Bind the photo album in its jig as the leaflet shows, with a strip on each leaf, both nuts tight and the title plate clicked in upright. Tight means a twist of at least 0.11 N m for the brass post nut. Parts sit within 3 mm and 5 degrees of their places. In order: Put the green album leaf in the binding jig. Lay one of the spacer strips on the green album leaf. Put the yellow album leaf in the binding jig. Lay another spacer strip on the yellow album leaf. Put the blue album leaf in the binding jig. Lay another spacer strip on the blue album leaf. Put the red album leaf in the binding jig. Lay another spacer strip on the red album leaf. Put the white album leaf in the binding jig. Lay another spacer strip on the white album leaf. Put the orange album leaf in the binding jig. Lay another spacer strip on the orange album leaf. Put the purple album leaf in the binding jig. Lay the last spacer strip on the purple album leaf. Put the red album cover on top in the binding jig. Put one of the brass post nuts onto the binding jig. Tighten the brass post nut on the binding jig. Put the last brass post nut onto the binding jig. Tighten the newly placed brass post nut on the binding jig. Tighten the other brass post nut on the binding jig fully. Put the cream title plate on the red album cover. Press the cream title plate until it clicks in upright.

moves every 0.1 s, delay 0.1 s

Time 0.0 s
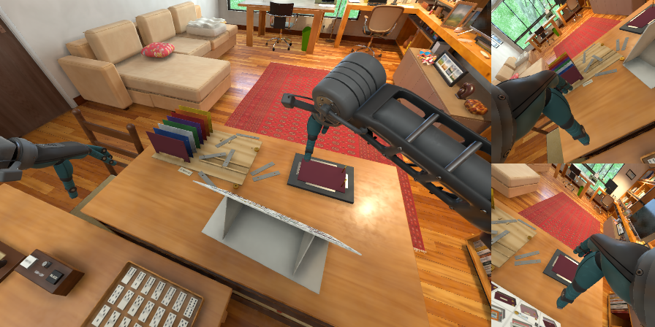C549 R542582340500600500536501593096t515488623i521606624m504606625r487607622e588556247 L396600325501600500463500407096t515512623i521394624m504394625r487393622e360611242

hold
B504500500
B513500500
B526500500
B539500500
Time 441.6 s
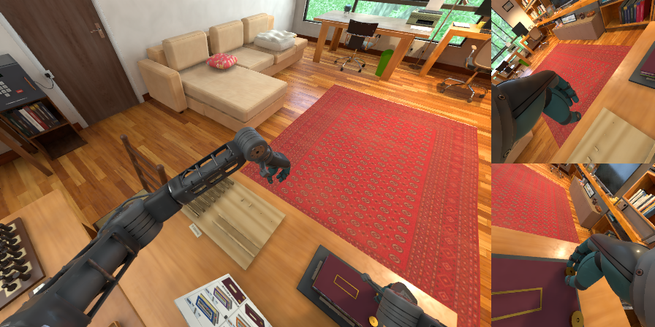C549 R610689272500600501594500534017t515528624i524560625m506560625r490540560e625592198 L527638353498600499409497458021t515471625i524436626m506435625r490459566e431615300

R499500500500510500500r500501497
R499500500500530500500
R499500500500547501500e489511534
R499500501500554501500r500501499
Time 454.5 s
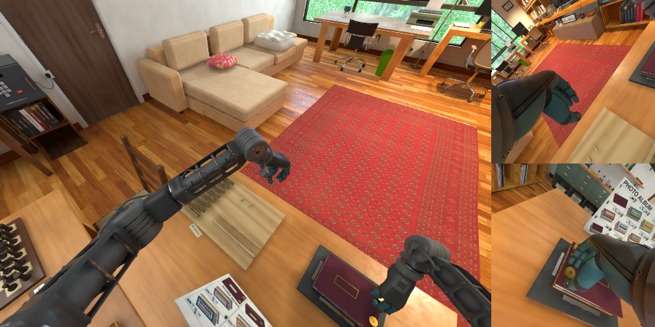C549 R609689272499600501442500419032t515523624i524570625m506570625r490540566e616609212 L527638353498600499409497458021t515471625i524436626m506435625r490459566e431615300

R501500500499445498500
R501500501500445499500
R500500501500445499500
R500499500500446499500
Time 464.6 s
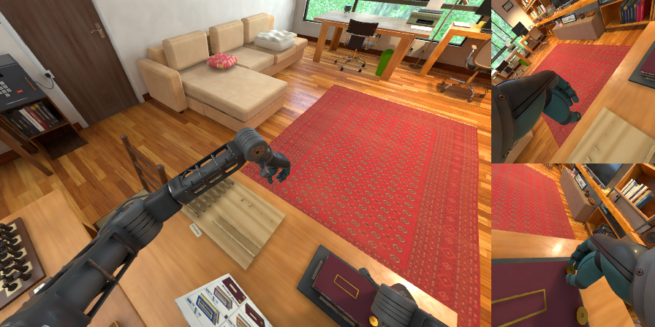C549 R609689272499600501599501515017t515532623i523565624m506564624r490542556e624595201 L527638353498600499409497458021t515471625i524436626m506435625r490459566e431615300

R501500500500555500500
R501500500500555500500m500496499
R501500499499555500500
R501500499499555500500
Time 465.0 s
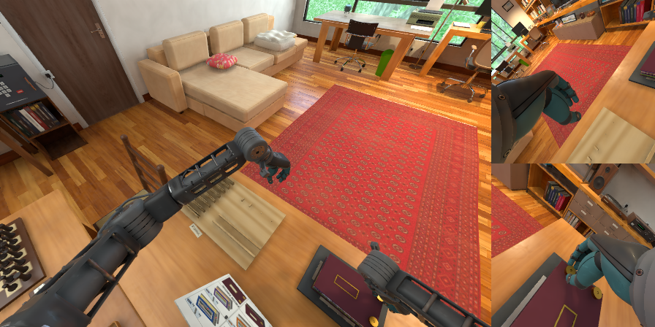C549 R609689272499600501581501441017t515532623i524565624m506564624r490543555e619601213 L527638353498600499409497458021t515471625i524436626m506435625r490459566e431615300

R500500498499555500500t502512497i499496500
R500501498499555500500
R500501498500555501500i499495499
R500502497500555501500t502505499i500498499m500499500r500500501
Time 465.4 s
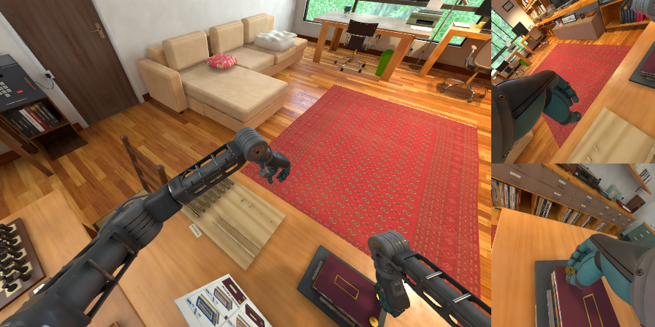C549 R609689273500600501516501401015t514534623i523564625m507563624r490543555e615606218 L527638353498600499409497458021t515471625i524436626m506435625r490459566e431615300

R500503497499555501500t502502499m499500500r500499502
R500504498499555501500t501500500i500499500m500499500r500499503
R500504498500555501500t501502500i500499500
R500504497500555500500t501503500i500498500m500498500
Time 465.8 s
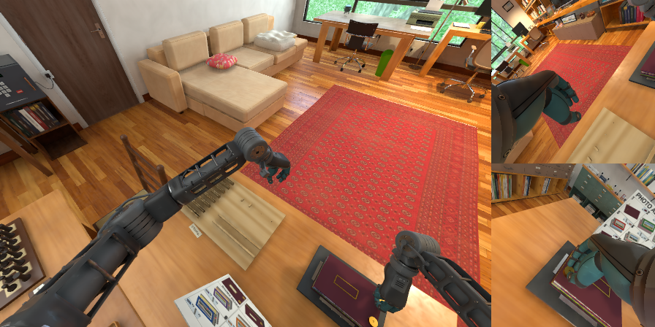C549 R609688273500600501442501419010t514537622i523563624m506562624r490542557e615609214 L527638353498600499409498458021t515471625i524436626m506435625r490459566e431615300

R499505497500555501500t502504500
R499505497500556501500t503505499i499497500m500498499r500500499
R499505497500556501500t503506498i499497499m500498499
R499505497500555501500t503507498m500497499r500501498e511487455
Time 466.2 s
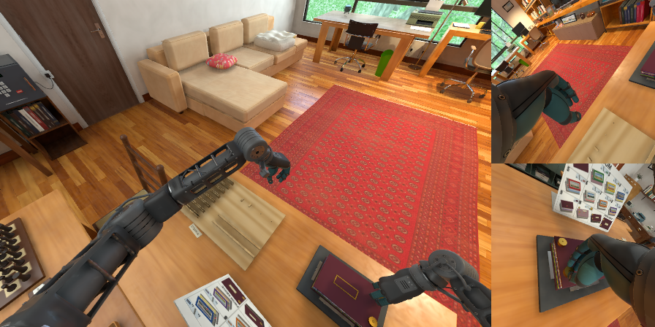C549 R609688273501600501401501484009t513538622i524562625m506561624r490542558e620609199 L527638353498600499409498458021t515471625i524436626m506435625r490459566e431615300

R499505497500555501500e510482457
R499505497500555501500
R498505497501549502500
R498505497501539501500
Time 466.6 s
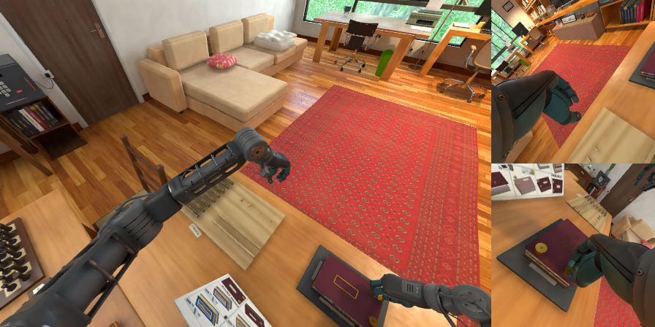C549 R610688273501600500419501559008t513538622i523562624m506561624r490543556e624602182 L527638353498600499409498458021t515471625i524436626m506435625r490459566e431615300

R498505498500532501500
R498505498500529501500
R497505498500520501500
R497505498500509501500
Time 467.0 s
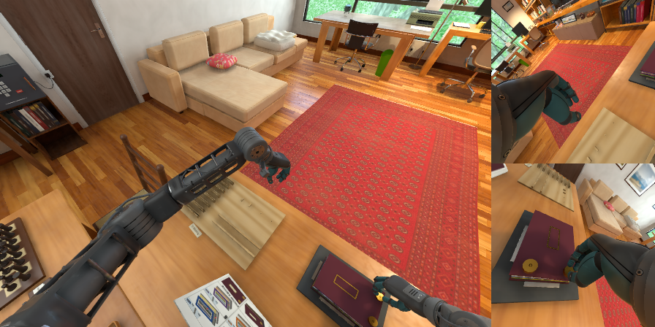C549 R610688273500600500458500591008t513538622i523562624m506561624r490543556e625596174 L527638353498600499409498458021t515471625i524436626m506435625r490459566e431615300

hold
R497505499500500500500
hold
hold
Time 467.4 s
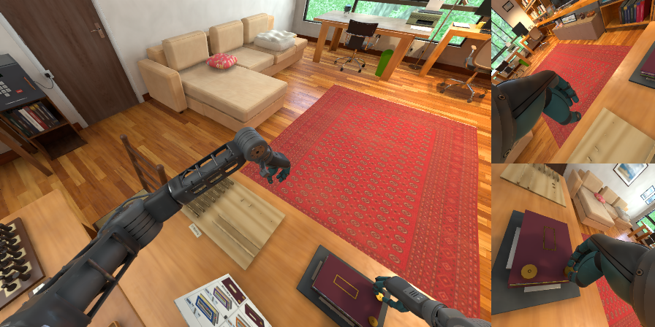C549 R610688273500600500465500594008t513538622i523562624m506561624r490543556e625595174 L527638353498600499409498458021t515471625i524436626m506435625r490459566e431615300

R497504500500499500500r500500499
R496504501500496500500t503503499i500498500m500499499r500500501
R497505501500487500500t502495501i500503501m500504500r500498505
R497505500499477501500t502488502i500508501m500509501r500499505
